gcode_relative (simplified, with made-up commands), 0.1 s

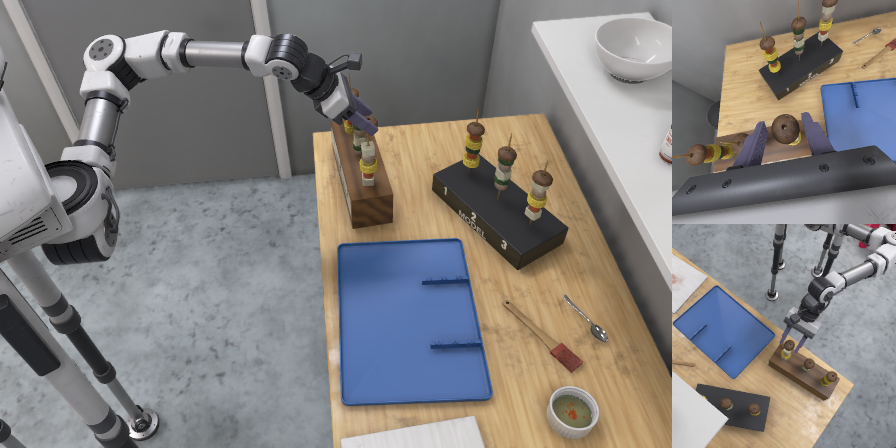R 824 -23 266, 60 -26 -75, -40 -92 1, 48. Base. Camera 277 -837 1044, 33 58 -74, 84 -54 -5

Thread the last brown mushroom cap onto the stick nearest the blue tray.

G91 G1 X0.1 Y0.4 Z6.2 A1.5 B3.9 C0.1 S9.3
